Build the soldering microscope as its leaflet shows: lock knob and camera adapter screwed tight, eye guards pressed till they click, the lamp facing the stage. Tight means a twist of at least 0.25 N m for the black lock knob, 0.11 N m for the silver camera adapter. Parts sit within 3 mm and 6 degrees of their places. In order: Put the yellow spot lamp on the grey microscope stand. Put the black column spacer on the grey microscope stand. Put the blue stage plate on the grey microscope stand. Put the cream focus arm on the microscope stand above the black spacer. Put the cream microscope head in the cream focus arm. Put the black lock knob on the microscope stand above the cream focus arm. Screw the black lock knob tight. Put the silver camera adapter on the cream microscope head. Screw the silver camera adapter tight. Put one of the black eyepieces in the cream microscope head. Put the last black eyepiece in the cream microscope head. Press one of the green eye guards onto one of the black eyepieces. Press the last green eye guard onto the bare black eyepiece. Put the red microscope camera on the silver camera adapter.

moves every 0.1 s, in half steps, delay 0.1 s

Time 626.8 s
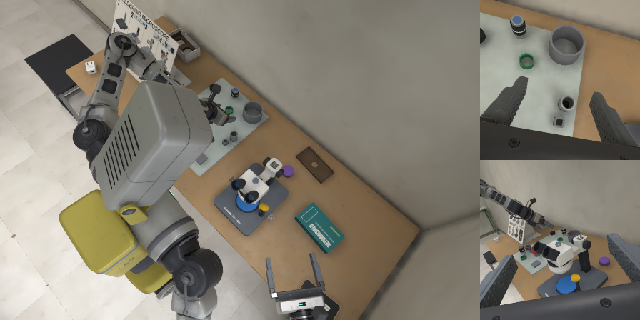C564 R549704278487507599599500513110e491711196 L503750425546574549573500431076e419676423

L472536597502498498500e447534500
L472536599e460526500
L474534599502500498500e471522496
Re498502500 L474534599e477524497
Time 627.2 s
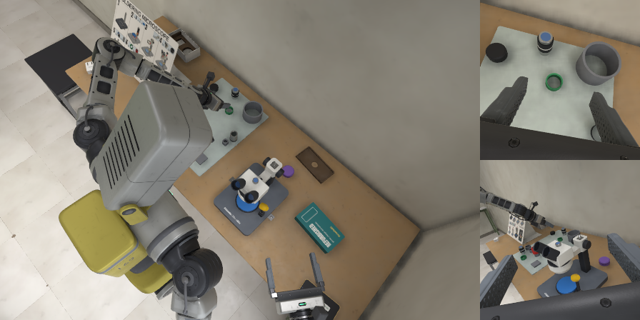C564 R549704278487507599599500513110e491712196 L498758447547573550573500432076e410682422

L472536599502498498500e488520498
L472534599e502516500
L474536597502500500500e506524499
L477538592502500500500e516528500
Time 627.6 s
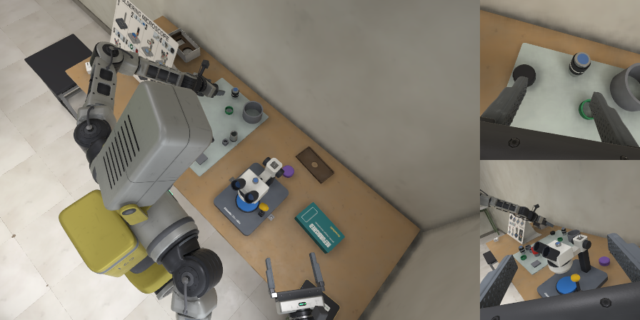C564 R549704278487507599599500513110e491712197 L492766469547572551573500432076e409687422

L478540584502498498500e531524502
L490538554e535520501
L498536525
L501522508
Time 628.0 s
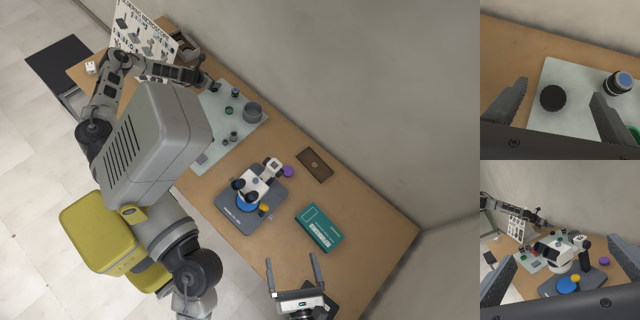C564 R549704278487507599599500513110e491712197 L489774482548571552574500433076e414690422

hold
hold
hold
hold
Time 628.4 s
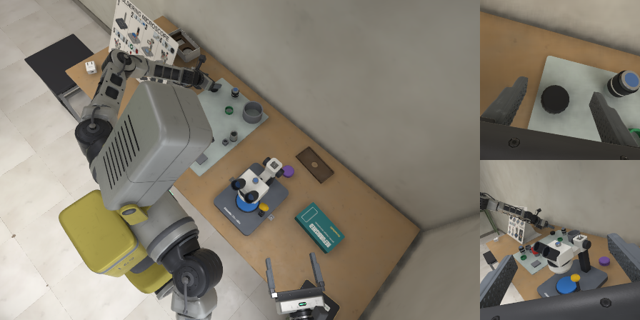C564 R549704278487507599599500513110e491712197 L489776482548571552574500433076e416692422

hold
L502518502
L505536503
L505548505
L505550507502500500500
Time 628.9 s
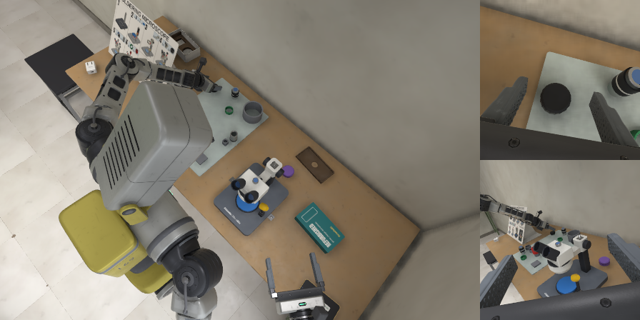C564 R549704278487507599599500513110e491712197 L490782483548571552574500433076e419698421

L505544505
L503530504
L500514502
hold
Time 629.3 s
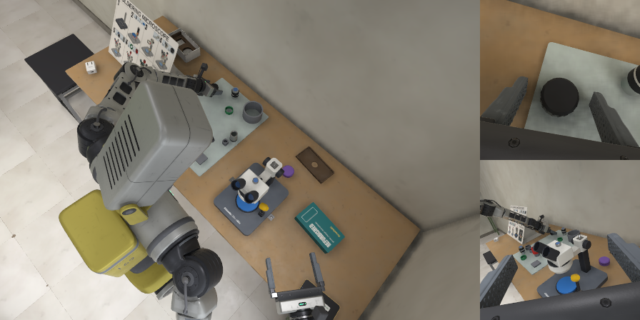C564 R549704278487507599599500513110e491712197 L490789484548571552574500433076e422703419

hold
L500500500500500500460
L500500500500500500460
L500500500500500500460
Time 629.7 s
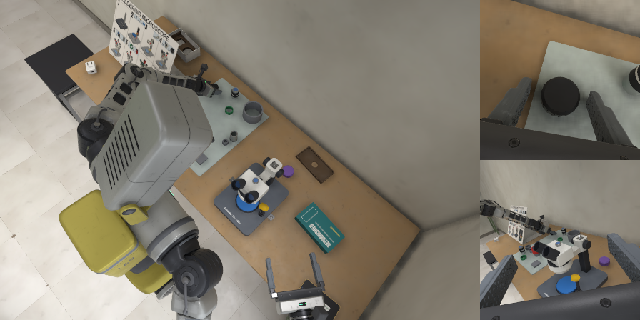C564 R549704278487507599599500513110e491712197 L490789484548570552574500433041e423704419

L500500500500500500460
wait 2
L500498500
L500488500
L500476500
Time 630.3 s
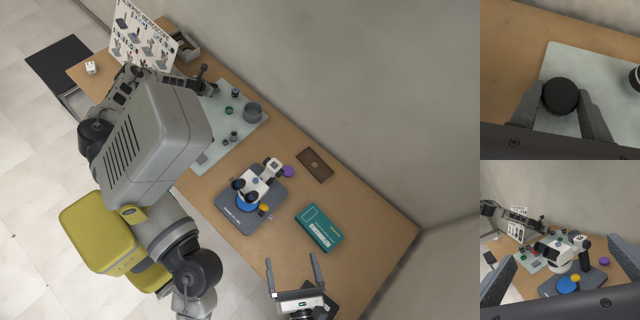C564 R549704278487507599599500513110e491712197 L490789484548571552574500433041e422703419

L500464500
L500456500
L500460500
L500472500
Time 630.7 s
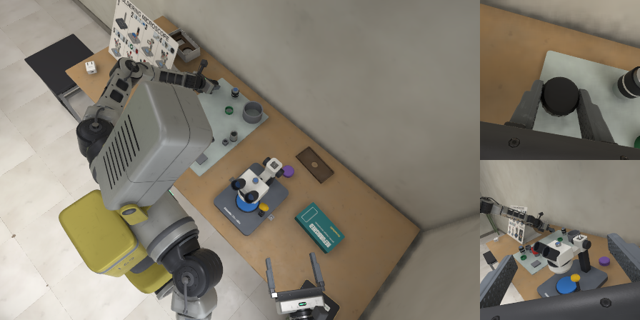C564 R549704278487507599599500513110e491712197 L490781484548570553574500433041e419697421

L500486500
hold
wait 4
L502500500
hold
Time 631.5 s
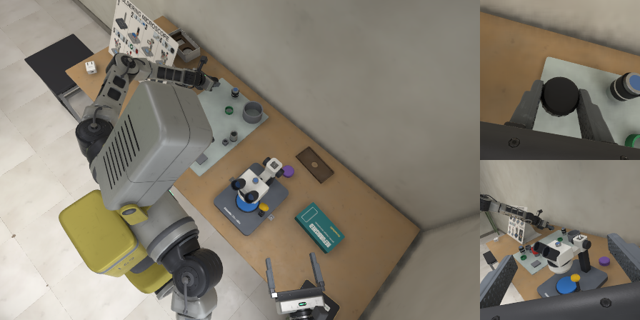C564 R549704278487507599599500513110e491712197 L490778484548571552574500433041e418695421

hold
hold
L510492482
L520484461500502500500
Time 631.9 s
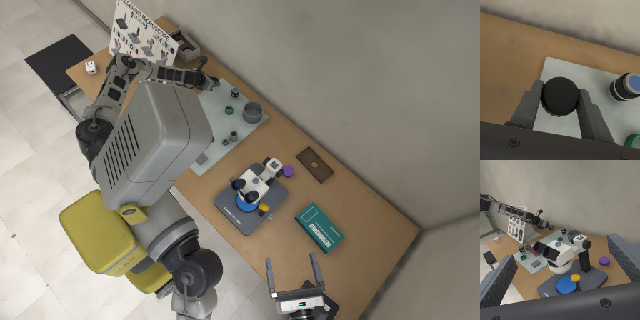C564 R549704278487507599599500513110e491712197 L491778482548571552574500433041e417695421

L531474439500504500500
L539468421500504500500e486488502
L546464412500504500500
L549464410500506500500
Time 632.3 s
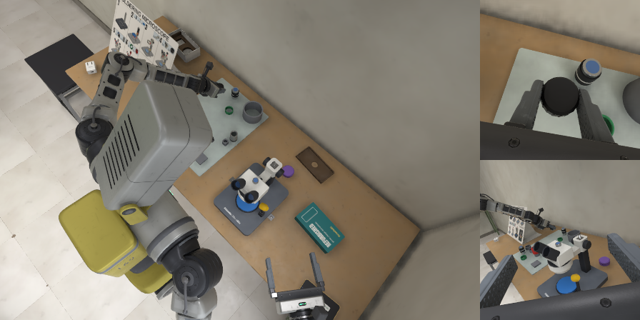C564 R549704278487507599599500513110e491712197 L498772468549570551572500431041e414694422

L549462408500506500500
L549462406500504500500e523488503
L549462406500504500500
L549464408500506500500
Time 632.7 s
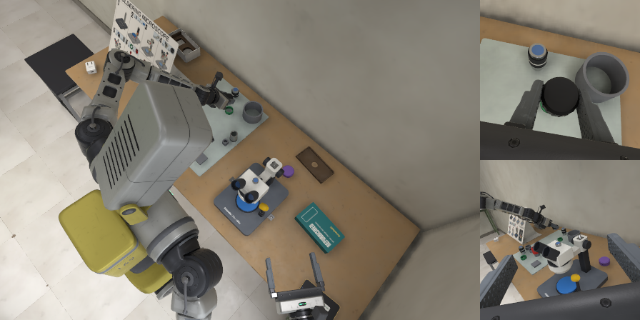C564 R549704278487507599599500513110e491712197 L510763445551570550569501428041e418692422

L549464408498506500500
L549464408498504500500e548490499
L549464408500504500500e558490495
L549464408500506500500e561496491
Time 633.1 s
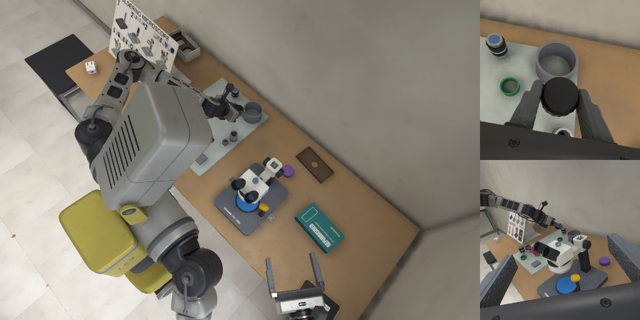C564 R549704278487507599599500513110e491712197 L520756427553571547567500426041e425691422

L549462408500506500500e563492489
L547462406500504500500e570492483
L549462406500504500500e572492479
L549464406500506500500e575492473
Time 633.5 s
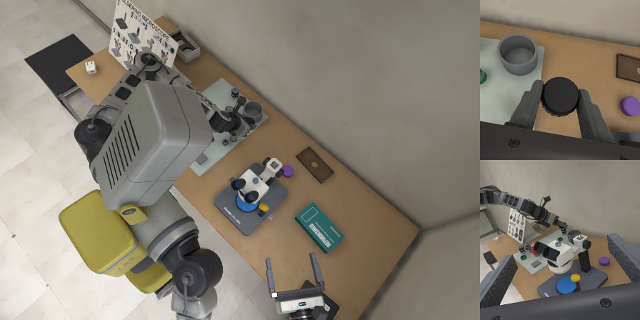C564 R549704278487507599599500513110e491712197 L531746404554571545564500423041e443689418

L549464408500506500500e576492466
L547464408500504500500e577490460
L547464406500504500500e574486457
L549466408500506500500
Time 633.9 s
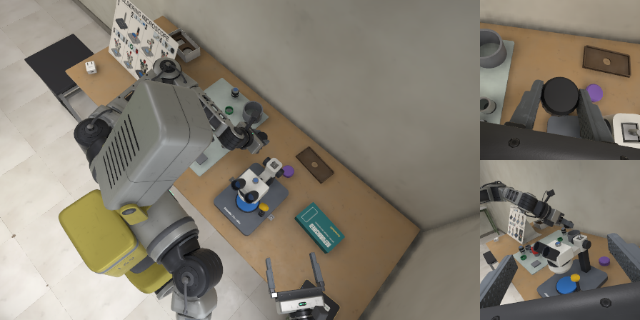C564 R549704278487507599599500513110e491712197 L542738383556571543561501421041e460687409

L549472408500506498500
L544482415498504498500
L529500439498504500500
L515516467
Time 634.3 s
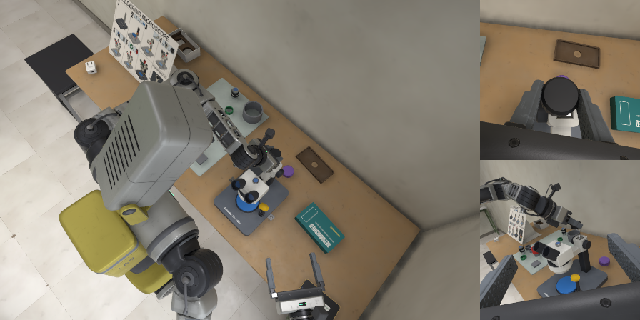C564 R549704278487507599599500513110e491712197 L551735366557571541558500419041e473687398

L506514489
hold
hold
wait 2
L498508502
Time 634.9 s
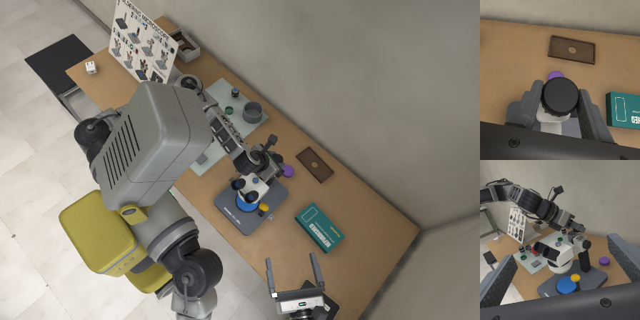C564 R549704278487507599599500513110e491712197 L552736364558571541558500418041e474688396

L496516503502500502500
L498520500
L500520500
L500518500
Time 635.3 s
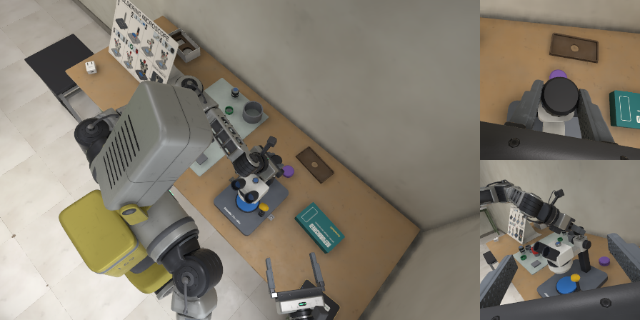C564 R549704278487507599599500513110e491712197 L552740364557571541558501418041e474689396

L500516500
hold
L500504502500500500500
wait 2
L500504500500500500519
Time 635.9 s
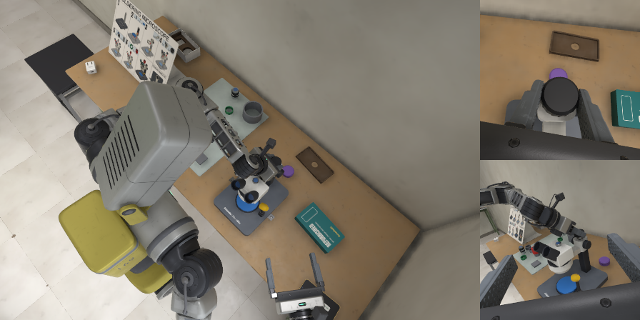C564 R549704278487507599599500513110e491712197 L552742364557571541558501418041e474691396

hold
hold
hold
L498500500498500502500
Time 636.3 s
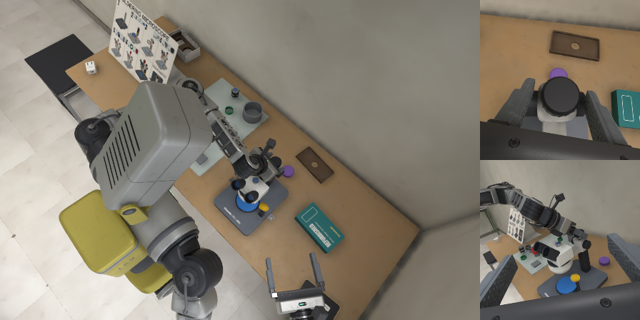C564 R549704278487507599599500513110e491712197 L552743364557571541558501418060e474691396

L498502500493500509500
L500502502488498516500
L500502500485500522500
L500500498482500527500
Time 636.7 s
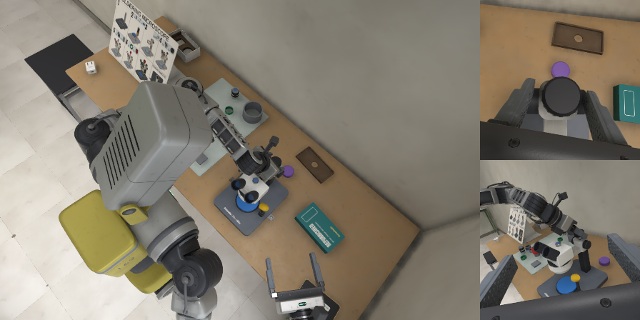C564 R549704278487507599599500513110e491712197 L551743365549580536558501419060e474690396

L498500498480500527500
L498502498480500527500
L498502498478500530500
L498500498478500530500
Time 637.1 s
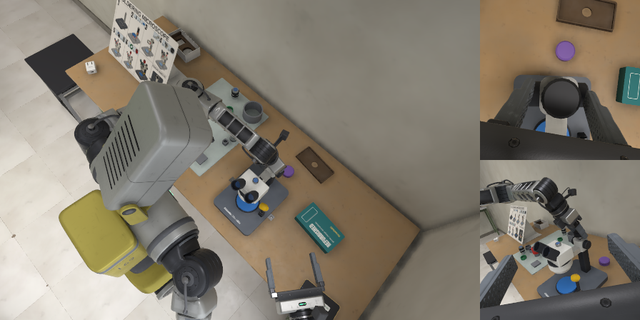C564 R549704278487507599599500513110e491712197 L551743364529593522558501419060e476690394

L498500498480500529500
L495500497480500529500
L496498499480500527500
L498498498483500523500
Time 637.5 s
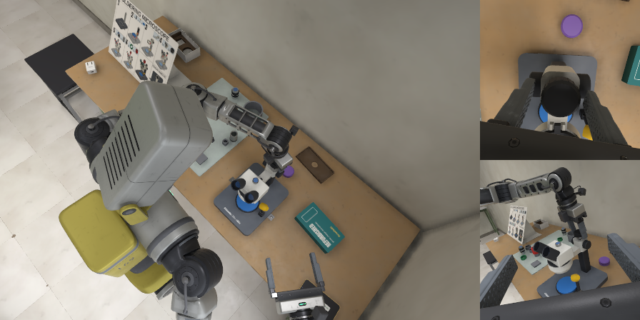C564 R549704278487507599599500513110e491712197 L550743364508599507558501418060e480690389

L500500498488500516500
L500500498493500509500
hold
hold
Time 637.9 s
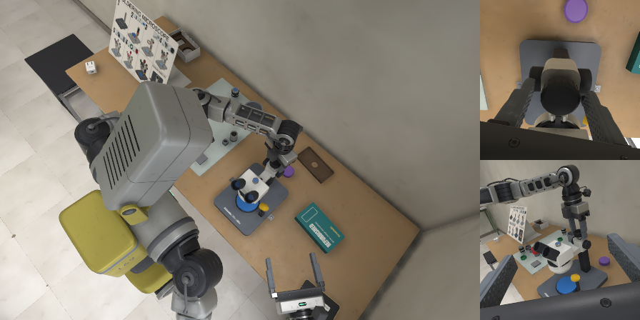C564 R549704278487507599599500513110e491712197 L550743363500600500558500418060e482689386

L500500500500500500460
L500500502500500500460
L500500500500500500460
L498500502502500500490
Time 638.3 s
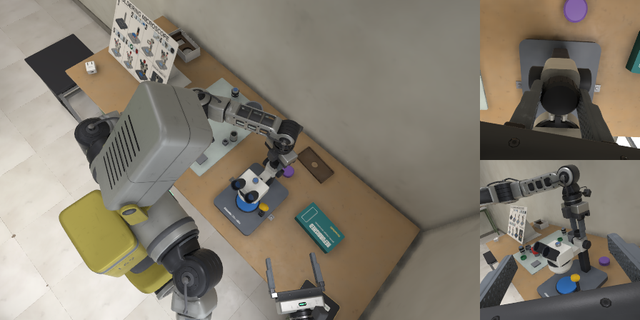C564 R549704278487507599599500513110e491712197 L550743363500600500558500418041e482690385

L498500502502500500490
L498502502500500500490
hold
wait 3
L498502502500542500500
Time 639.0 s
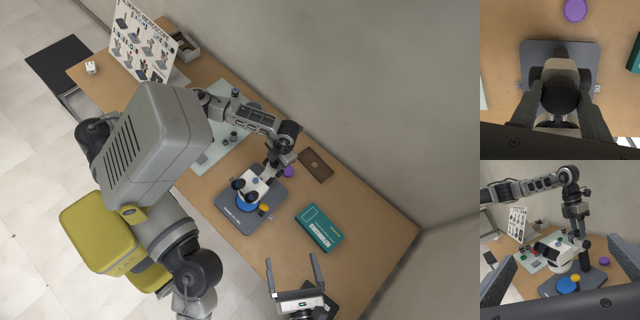C564 R549704278487507599599500513110e491712197 L550743363500600500558500418041e482690386

L498502502500586502500
L498502502500602502500
L498502502500604500500
L498502502500604500500
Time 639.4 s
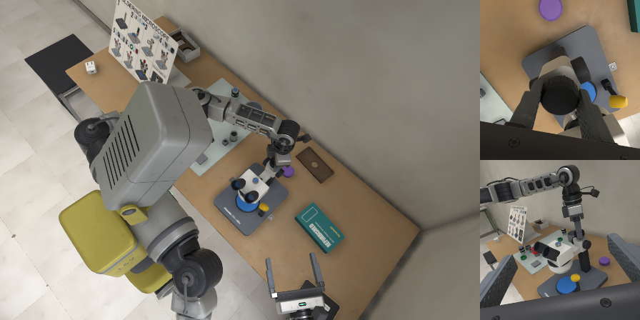C564 R549704278487507599599500513110e491712197 L550743363500600500490500400041e482689386

L498502502502602502500
L498502502502602502500
L498502502500604500500
L498502502500604500500
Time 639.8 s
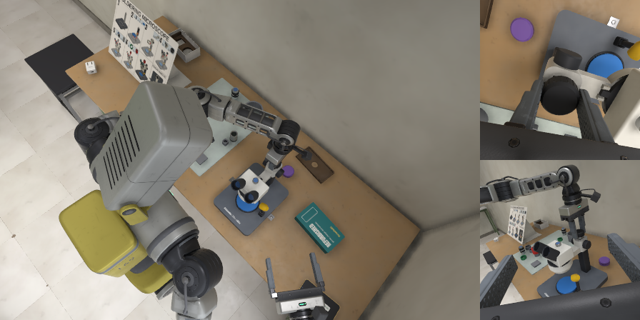C564 R549704278487507599599500513110e491712197 L550743363500600500423500436041e482688386

L498502502502602502500
L498502502502602502500
L498502502500602500500
L498502502500604500500
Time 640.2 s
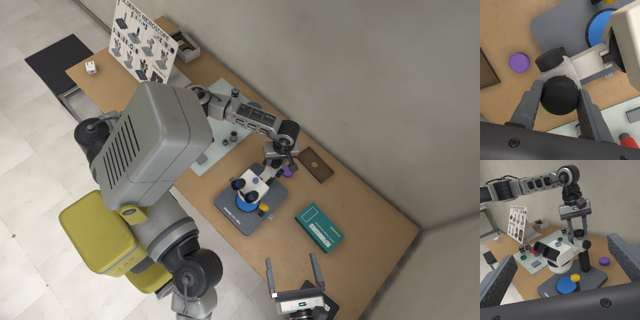C564 R549704278487507599599500513110e491712197 L550743363500600500400500509041e482687386

L498502502502604502500
L498502502500602502500
L498502502500602500500
L498502502502602500500
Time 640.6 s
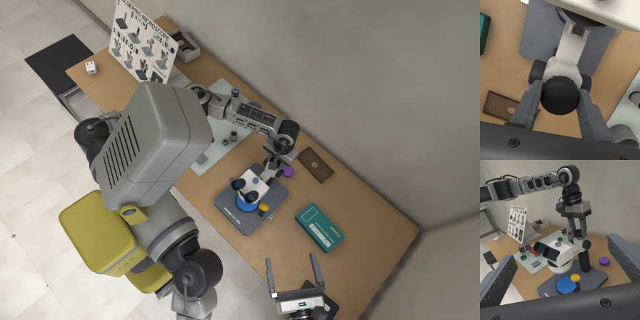C564 R549704278487507599599500513110e491712197 L550743363500600500436500577041e482686386

L498502502500602502500
L498502502500602502500
L498502502502596500500
L498502502502560502500
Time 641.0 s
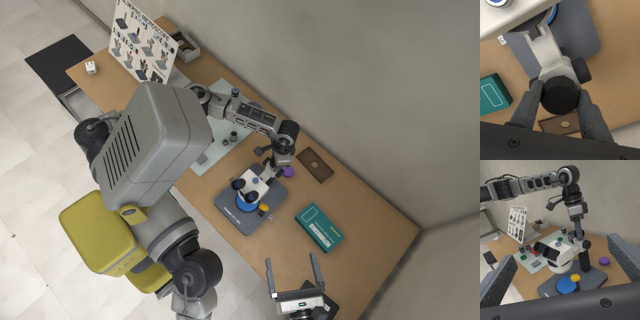C564 R549704278487507599599500513110e491712197 L550743363500600500507500600041e482686386

L498502502500520502500
hold
hold
L498502502502500500515
L498502502502500500513
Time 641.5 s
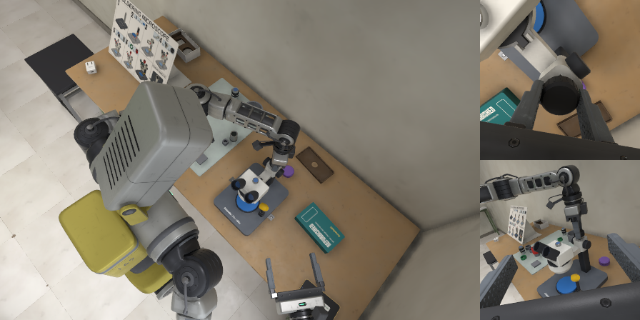C564 R549704278487507599599500513110e491712197 L550743363500600500516500599041e482686386

hold
hold
L500500498500492502500
L500500498500454500500
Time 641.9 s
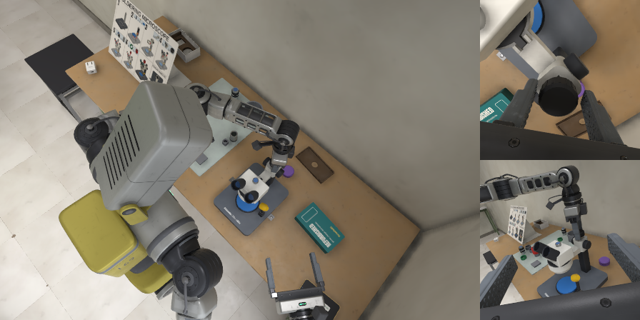C564 R549704278487507599599500513110e491712197 L550743364500600501515499599054e482686386

L502498500500412500500
L502498500500394500500
L500500498500392498500
L500500500500392498500
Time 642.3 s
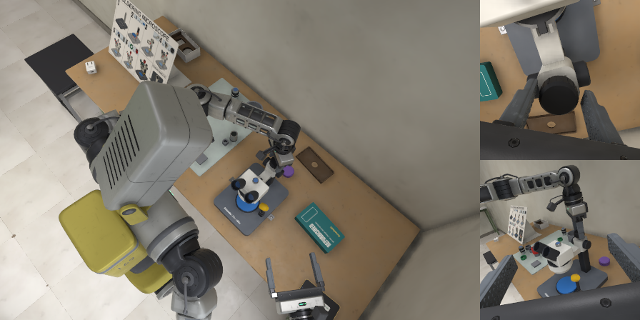C564 R549704278487507599599500513110e491712197 L550743364499600501462499592054e482686385

L500500502500390500500
L500500500500390500500
L500500498500392498500
L500500500500392498500e498508502
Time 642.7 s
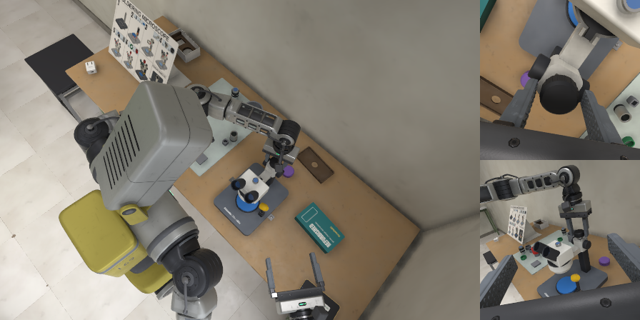C564 R549704278487507599599500513110e491712197 L550743363499600501403499524054e482686386

L500500500500390500500
L500500500500390500500
L500500500500390500500
L500500500500390500500
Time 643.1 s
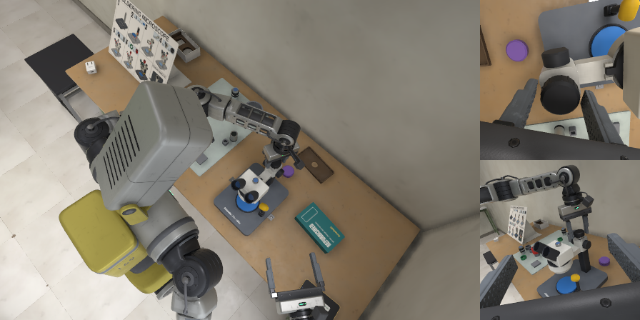C564 R549704278487507599599500513110e491712197 L550743363499600500417500444054e482687386

L500500500500392500500
L500500500502392498500
L500500500502390498500
L500500500500390500500
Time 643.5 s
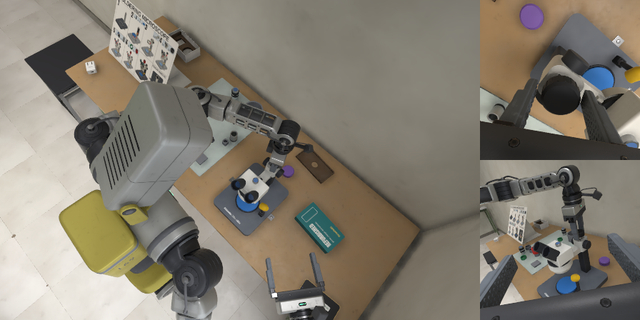C564 R549704278487507599599500513110e491712197 L550743363500600501486501401054e482688386

L500502500500392500500
L500502500500392500500
L500500500500390500500e498512498
L500500500500390500500
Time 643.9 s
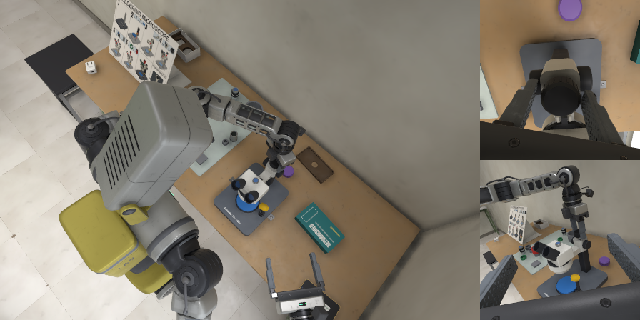C564 R549704278487507599599500513110e491712197 L550743364499600501555501417054e482688386

L500500500500392498500
L500500500500392498500
L500500500500390500500
L500500500500390500500
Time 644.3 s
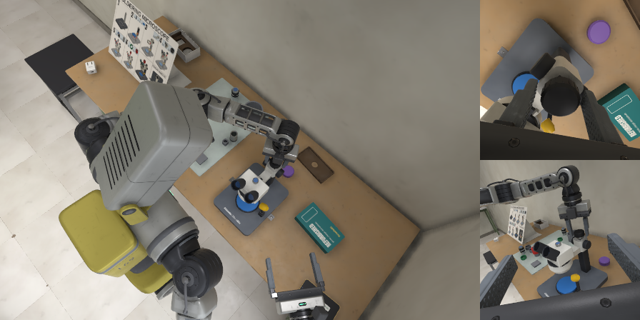C564 R549704278487507599599500513110e491712197 L550743364500600500600500495054e481690386

L500500500500392500500
L500500500500392500500
L500500500500398500500
L500500500500436500500
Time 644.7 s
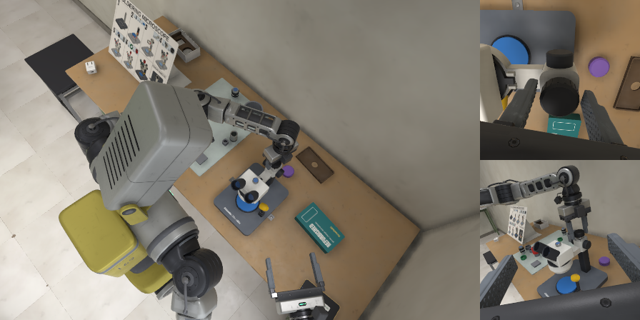C564 R549704278487507599599500513110e491712197 L550743364500600501571500570054e481691385

L500500500500478500500
hold
L500500500500500500460
L500500500500500500460
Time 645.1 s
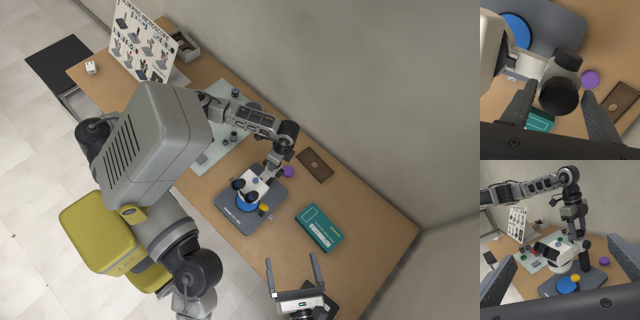C564 R549704278487507599599500513110e491712197 L550743364500600501557500582054e482691385

L500500500500502500460
L500500500500502500490
L500500500500508500490
L500500500500546500490
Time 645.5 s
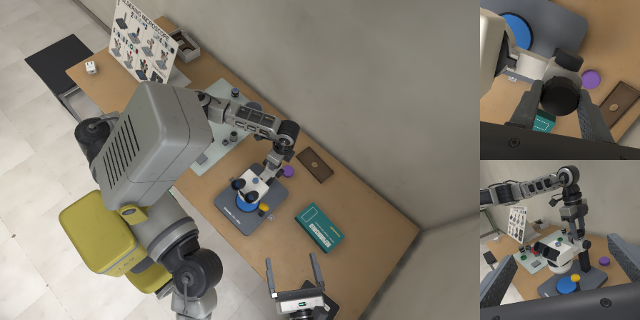C564 R549704278487507599599500513110e491712197 L550743363500600500558500582041e482691385

L500500500500588500500
L500500500500606500500
L500500500500608502500
L500500500500608502500
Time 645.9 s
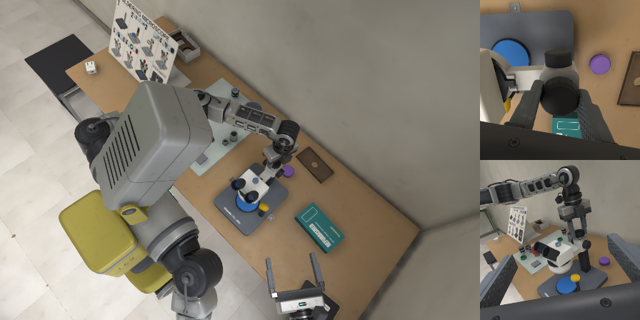C564 R549704278487507599599500513110e491712197 L550743363500600500592500540041e481690386

L500500500500610500500
L498500500500610500500
L498500500500610502500
L498500500500610502500
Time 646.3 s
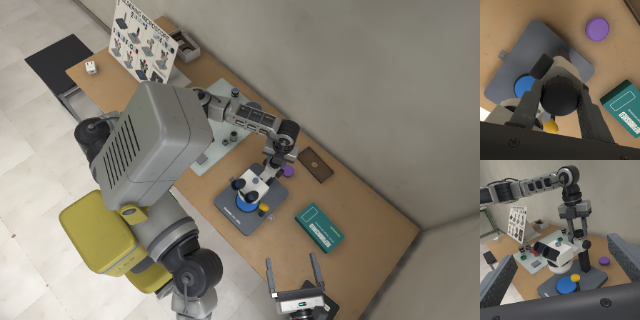C564 R549704278487507599599500513110e491712197 L550743363500600500591500459041e482689386

L498500500500610502500
L498500500500610502500
L498500500500610502500
L498500500502608502500
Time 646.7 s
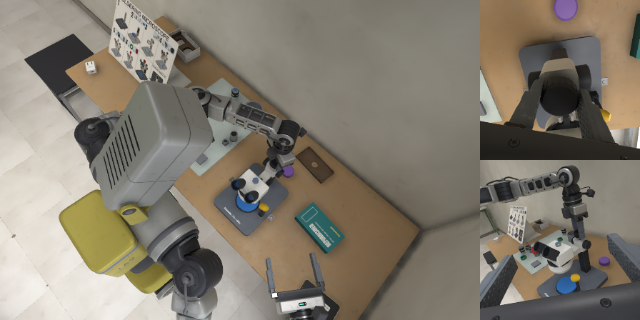C564 R549704278487507599599500513110e491712197 L550743363500600500520500402041e482688386

L498498500502608502500
L498498502502610502500
L498498502502610500500
L498498502502610500500
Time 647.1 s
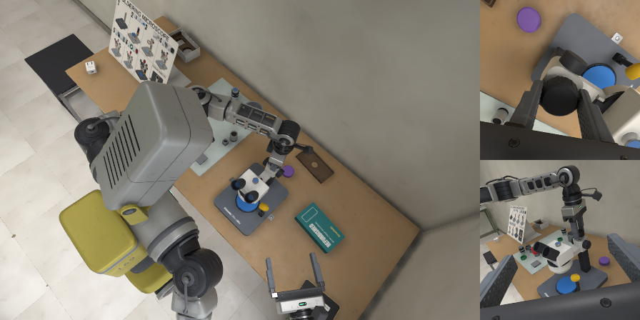C564 R549704278487507599599500513110e491712197 L550743363500600500450500413041e482687386

L498498502502610500500
L498498502502610500500
L498498502502608500500
L498498502500608500500
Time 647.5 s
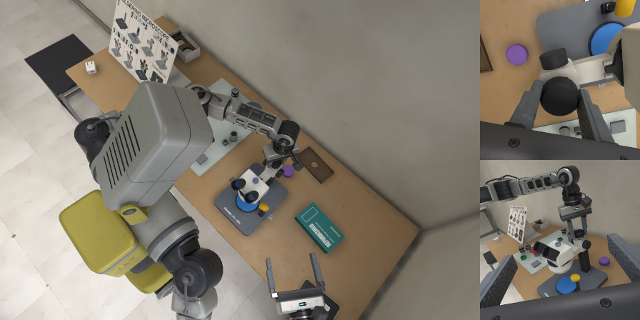C564 R549704278487507599599500513110e491712197 L550743363500600500401500489041e482686386

L498498502500610500500
L498498502502610500500
L500498502502610500500
L500498502500610500500
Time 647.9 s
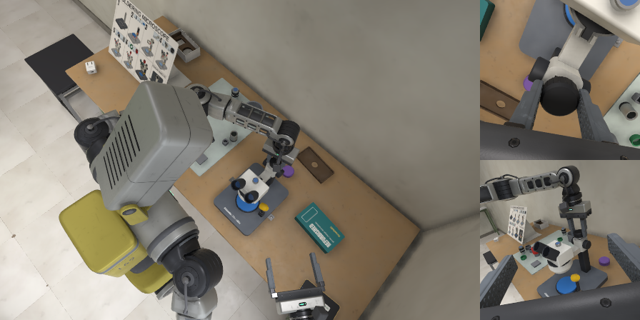C564 R549704278487507599599500513110e491712197 L550743363500600500425500566041e482686386

L500498502500608500500
L500498502500608500500
L500498502500602502500
L500498502500564500500
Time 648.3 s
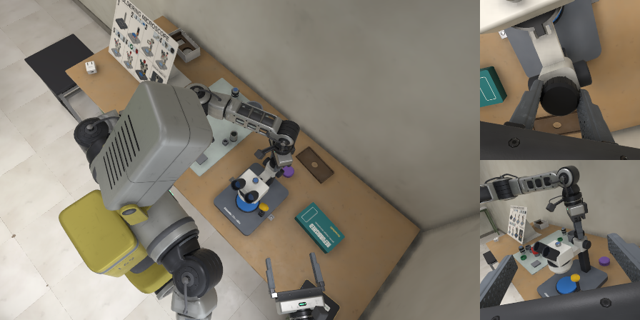C564 R549704278487507599599500513110e491712197 L550743363500600500498500600041e482685386

L500498502500522500500
hold
hold
L500498502500500500514
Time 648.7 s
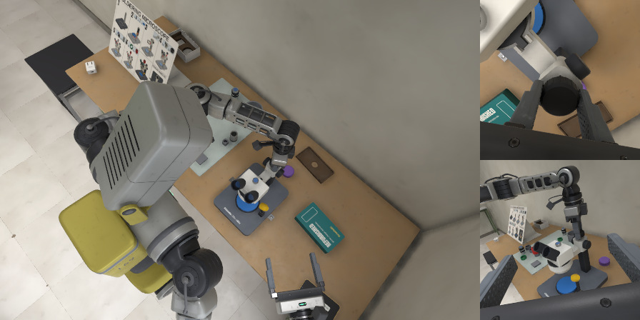C564 R549704278487507599599500513110e491712197 L550743363500600500517500599041e482685386

L500498502502500500513
hold
L500500498500498500500
L500500498498492500500
